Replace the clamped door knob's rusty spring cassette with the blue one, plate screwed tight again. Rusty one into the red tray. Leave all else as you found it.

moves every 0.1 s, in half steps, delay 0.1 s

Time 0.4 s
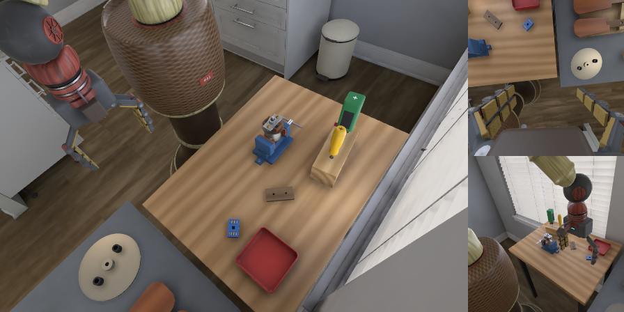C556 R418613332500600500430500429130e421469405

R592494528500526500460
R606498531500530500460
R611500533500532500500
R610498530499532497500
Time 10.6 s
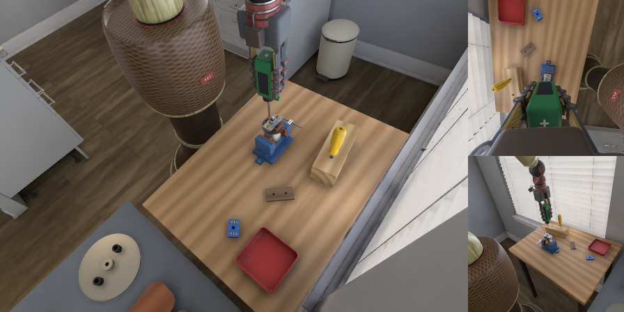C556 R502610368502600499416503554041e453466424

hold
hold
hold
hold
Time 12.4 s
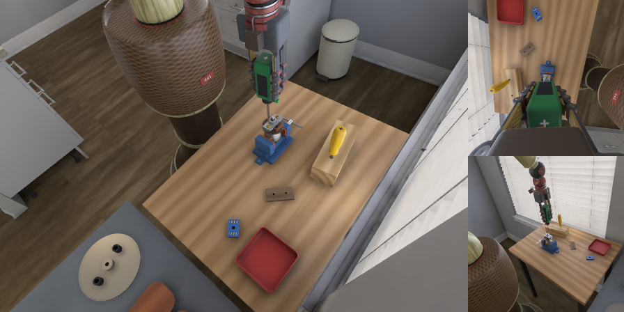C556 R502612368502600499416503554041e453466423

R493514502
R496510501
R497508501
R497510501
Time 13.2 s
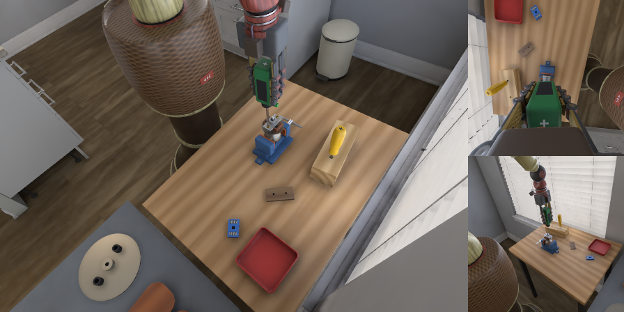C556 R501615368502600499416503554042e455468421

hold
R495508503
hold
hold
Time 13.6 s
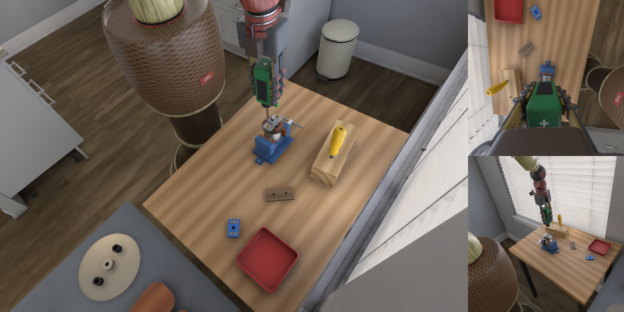C556 R501615368502600499416503554041e455468421

hold
hold
hold
hold
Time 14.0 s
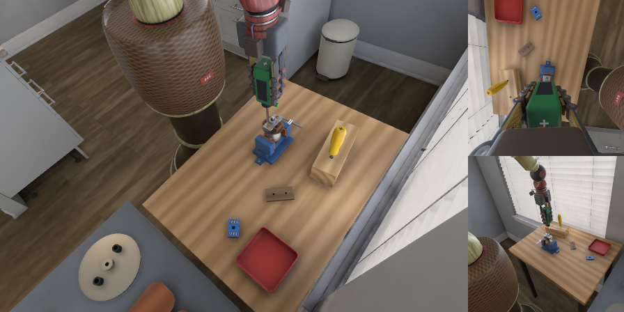C556 R501615368502600499416503554041e455468421

hold
hold
hold
hold
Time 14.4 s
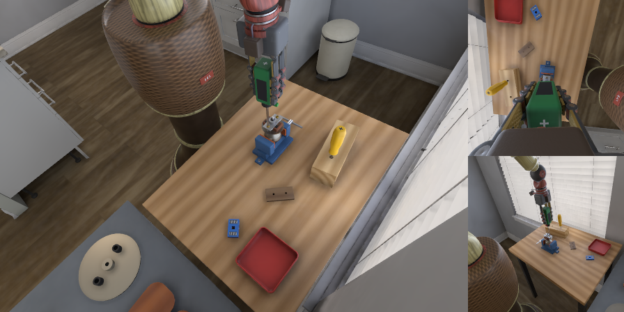C556 R501615368502600499416503554041e455468421

hold
hold
hold
hold
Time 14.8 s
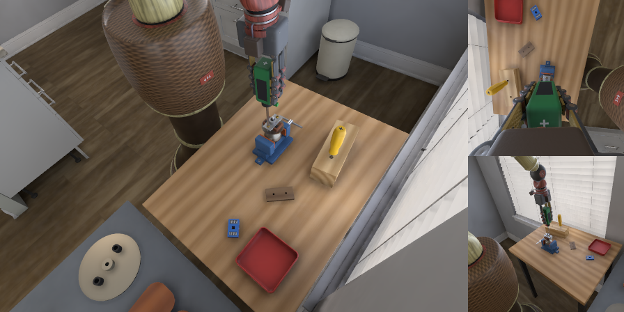C556 R501615368502600499416502554041e455468421

hold
R495512503
hold
hold
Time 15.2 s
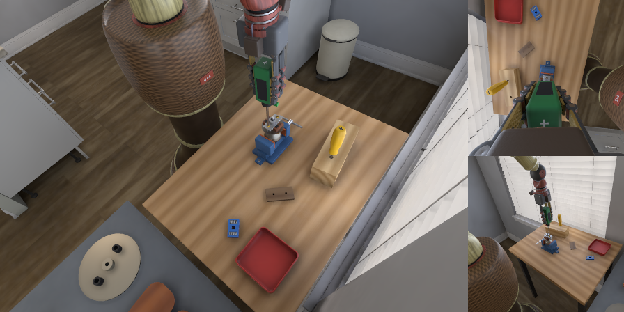C556 R501615368502600499416502554041e455468421

hold
hold
hold
R495512503
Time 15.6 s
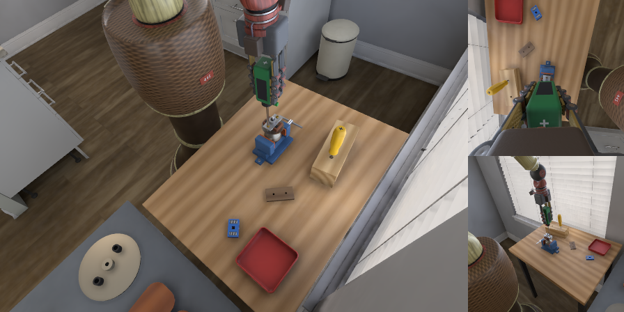C556 R501614368502600499416503554041e454468421

hold
hold
hold
hold
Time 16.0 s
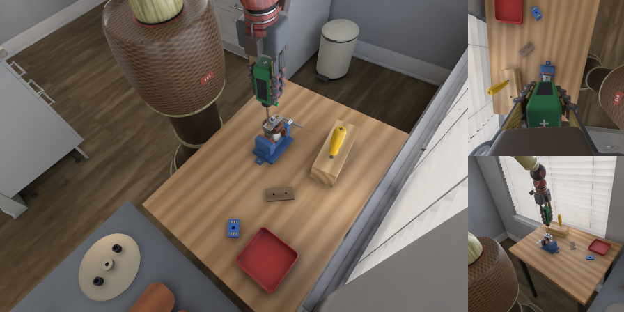C556 R501614368502600499416503554041e454468421

hold
hold
hold
hold
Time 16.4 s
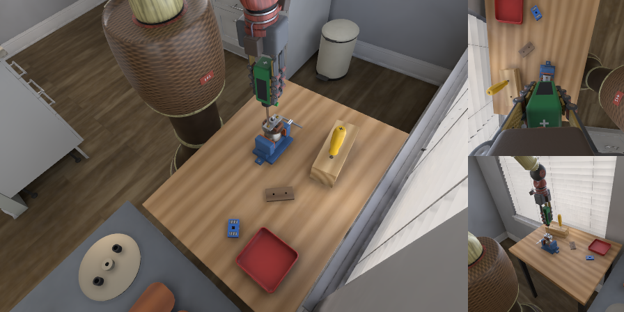C556 R501614368502600499416503554041e454468422

hold
hold
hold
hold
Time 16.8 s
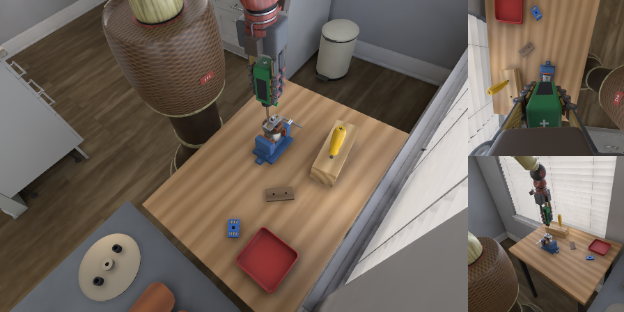C556 R501614368502600499416503554041e454468422

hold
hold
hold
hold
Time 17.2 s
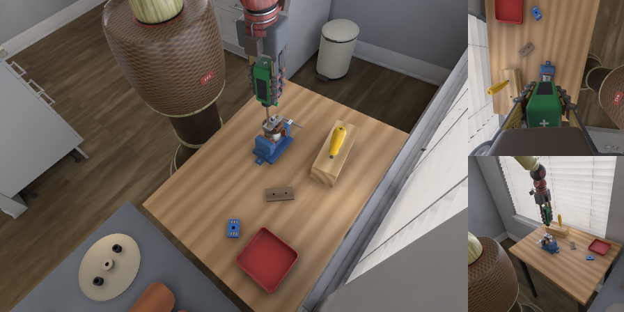C556 R501614368502600499416503554041e454468422

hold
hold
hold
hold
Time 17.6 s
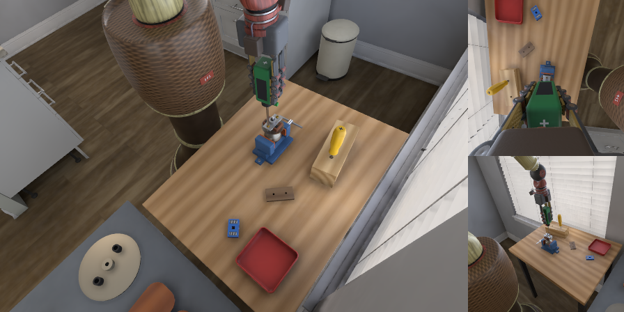C556 R501614368502600499416503554041e454468422

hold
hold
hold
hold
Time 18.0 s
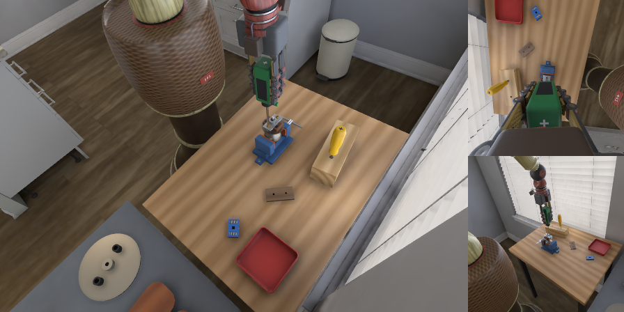C556 R501614368502600499416503554041e454468422

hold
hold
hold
R497500503
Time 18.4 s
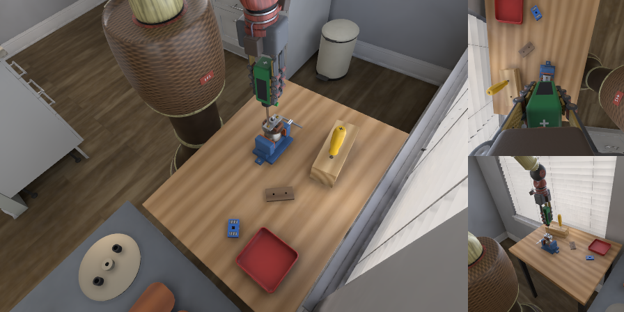C556 R501614368502600499416503554041e454468422

R497488503
R501470509
R508456515
R522466535
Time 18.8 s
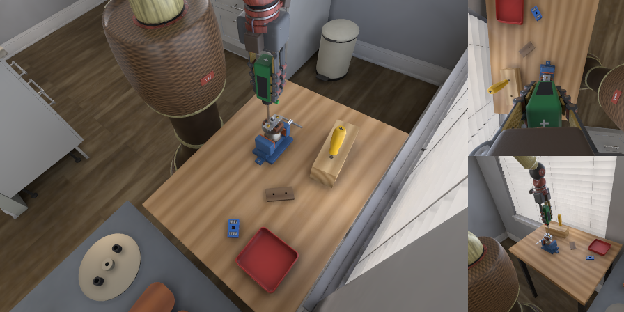C556 R502612368502600499416503554041e453467423

R535490547
R532508538
R517514518
R504510506
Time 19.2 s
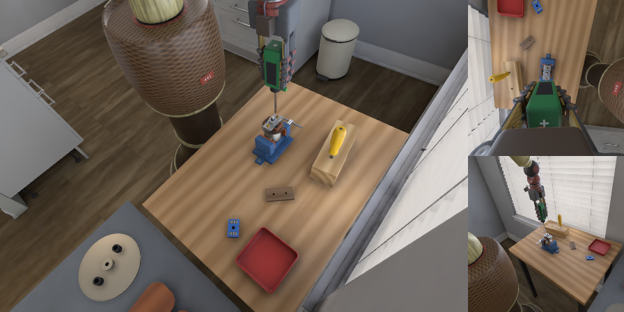C556 R508611376502600498416502553041e455465427

hold
R496496501
hold
hold
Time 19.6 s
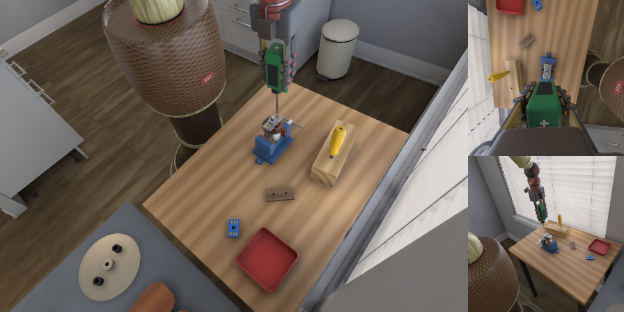C556 R508612376502600499416503554041e455466427

hold
hold
hold
hold
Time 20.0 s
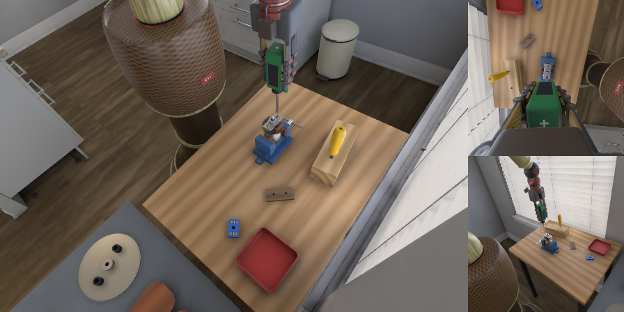C556 R508612376502600499416503554041e456466427

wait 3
R496502501
R496508501
R496512501
R498508499
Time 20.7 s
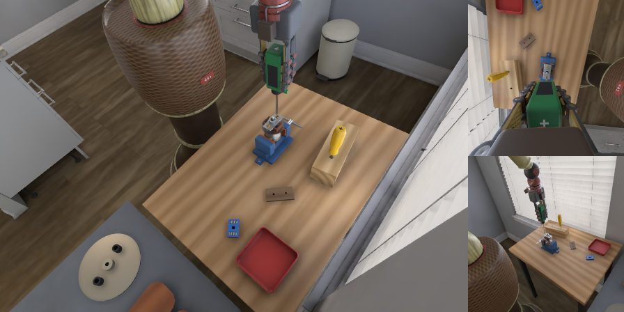C556 R508613376502600499416503554041e456467426

R497508501
R497506501
R496508501
R496512501
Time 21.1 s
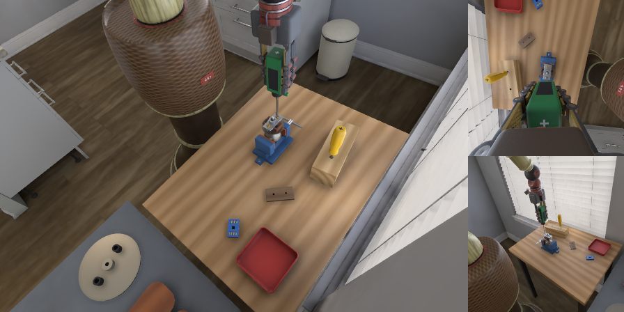C556 R508615376502600499416503554041e457467425

hold
hold
hold
hold
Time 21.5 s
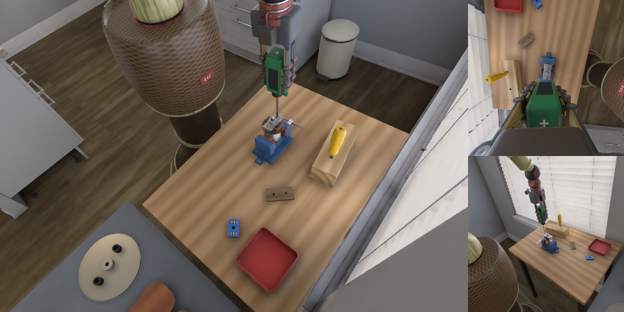C556 R509615376502600499416502554041e458468425

hold
hold
hold
hold
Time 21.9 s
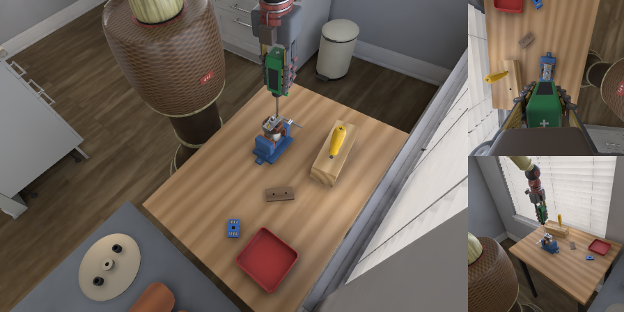C556 R509615376502600499416502554041e458468425

hold
hold
R495514503
hold
